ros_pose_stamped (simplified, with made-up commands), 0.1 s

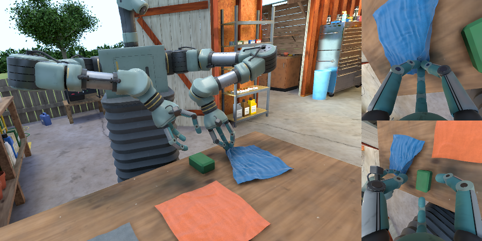R 425 137 143, 9 58 -81, -14 -80 -59, 67, tips 0 -41 146, 36 21 147, -36 21 147. L 356 308 54, 26 33 -91, 37 -90 -22, 2, tips 0 7 148, 8 -7 148, -8 -7 148. Camera 1052 -10 428, -93 19 -33, 22 97 -8
right_pose: {position: {x: 0.4248, y: 0.1375, z: 0.1429}, orientation: {x: -0.947, y: 0.080, z: -0.024, w: 0.310}}
right_gripper: {position: 0.0669}
right_thumb: {thumb_x: 0.0000, thumb_y: -0.0412, thumb_z: 0.1462}
right_index: {index_x: 0.0358, index_y: 0.0206, index_z: 0.1468}
right_middle: {middle_x: -0.0362, middle_y: 0.0210, middle_z: 0.1469}
left_pose: {position: {x: 0.3559, y: 0.3083, z: 0.0540}, orientation: {x: -0.962, y: -0.166, z: -0.162, w: 0.143}}
left_gripper: {position: 0.0024}
left_thumb: {thumb_x: 0.0000, thumb_y: 0.0065, thumb_z: 0.1479}
left_index: {index_x: 0.0079, index_y: -0.0068, index_z: 0.1475}
left_middle: {middle_x: -0.0082, middle_y: -0.0067, middle_z: 0.1484}

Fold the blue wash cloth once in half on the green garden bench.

right_pose: {position: {x: 0.4251, y: 0.1370, z: 0.1427}, orientation: {x: -0.947, y: 0.080, z: -0.023, w: 0.310}}
right_gripper: {position: 0.0668}
right_thumb: {thumb_x: 0.0000, thumb_y: -0.0412, thumb_z: 0.1463}
right_index: {index_x: 0.0361, index_y: 0.0206, index_z: 0.1460}
right_middle: {middle_x: -0.0361, middle_y: 0.0210, middle_z: 0.1469}
left_pose: {position: {x: 0.3558, y: 0.3079, z: 0.0541}, orientation: {x: -0.962, y: -0.165, z: -0.161, w: 0.144}}
left_gripper: {position: 0.0000}
left_thumb: {thumb_x: 0.0000, thumb_y: -0.0015, thumb_z: 0.1429}
left_index: {index_x: -0.0011, index_y: 0.0002, index_z: 0.1405}
left_middle: {middle_x: 0.0038, middle_y: 0.0023, middle_z: 0.1404}
